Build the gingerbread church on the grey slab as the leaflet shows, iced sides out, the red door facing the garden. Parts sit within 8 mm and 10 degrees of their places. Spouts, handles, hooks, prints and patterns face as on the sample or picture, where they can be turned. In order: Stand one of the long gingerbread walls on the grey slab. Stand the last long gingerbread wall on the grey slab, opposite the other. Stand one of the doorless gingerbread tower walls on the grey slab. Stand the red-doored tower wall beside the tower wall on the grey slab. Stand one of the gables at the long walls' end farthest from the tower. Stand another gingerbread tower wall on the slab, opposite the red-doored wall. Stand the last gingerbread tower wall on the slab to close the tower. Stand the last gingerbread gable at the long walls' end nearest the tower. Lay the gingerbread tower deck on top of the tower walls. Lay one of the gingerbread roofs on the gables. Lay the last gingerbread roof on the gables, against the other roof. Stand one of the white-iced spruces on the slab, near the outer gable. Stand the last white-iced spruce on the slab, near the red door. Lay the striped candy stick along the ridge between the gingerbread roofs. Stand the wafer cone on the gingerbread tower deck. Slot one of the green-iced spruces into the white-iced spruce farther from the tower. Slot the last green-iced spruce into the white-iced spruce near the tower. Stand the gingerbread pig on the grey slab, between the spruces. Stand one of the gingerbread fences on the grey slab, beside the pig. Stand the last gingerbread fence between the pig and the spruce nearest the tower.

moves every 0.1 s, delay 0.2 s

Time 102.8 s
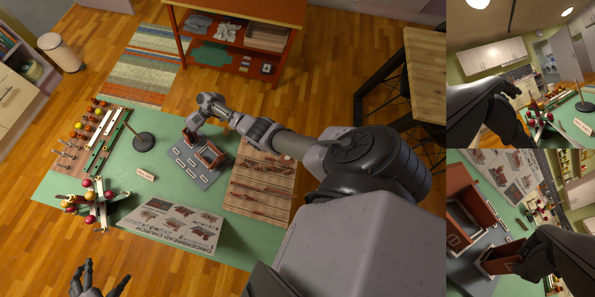C569 R463714360467592521435494424003t515536624i521553626m505554625r488543556l472540551e535633314 L423649214472582549579549464096t515512623i526395624m505394625r484394622l460398603e527642148 E441569

Rt500499500i500501500m500501500
Rm500501500
Rt500497500i500503500m500503500
Rt500496500i500504500m500503500
Rt500497500m500503500
Rt500500499i500504500m500503500r500498505l500499504
Rt500502500i500502499m500502500r500499505
Rr500499505l500499504
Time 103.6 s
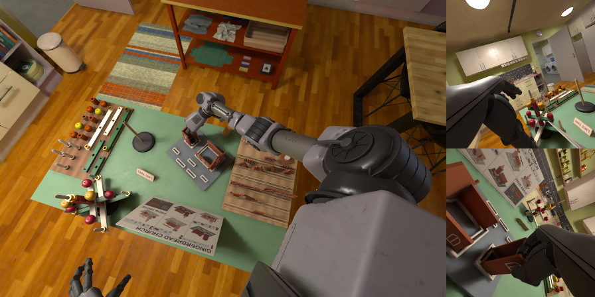C569 R463715360467592521435494424012t515531625i521558626m505558625r488543556l472540551e535632314 L423649214472582549579549464096t515512623i526395624m505394625r484394622l460398603e527642148 E441569

Rr500499505l500499504
Rr500499505l500499504
Rl500499503
R500496500
R500492500
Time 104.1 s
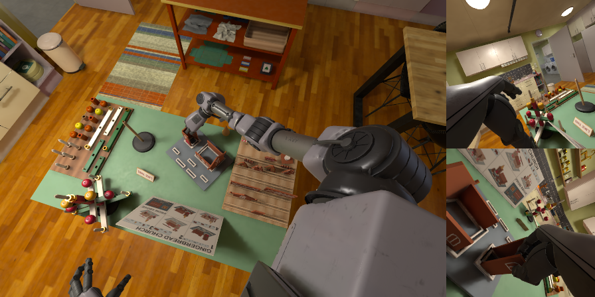C569 R463715360467592521435494424012t515533625i522560625m505560625r489540564l473538558e535632314 L423649214472582549579549464096t515512623i526395624m505394625r484394622l460398603e527642148 E441569

R501487500l500500501
R501483500
R502482498
R504483494500499499500
R510487485500498498500
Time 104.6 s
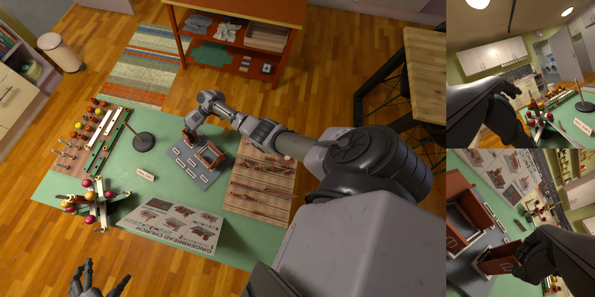C569 R463709360467592521435495424012t515533625i522560625m505560625r489540566l473538560e539634313 L423649214472582549579549464096t515512623i526395624m505394625r484394622l460398603e527642148 E441569

R517492476499497497500t500498500i500502500m500502500
R524496467499497496500t500495500i500505500m500505500
R529496460499496495500
R533496456499495495500t500497500
R533496457498494496500
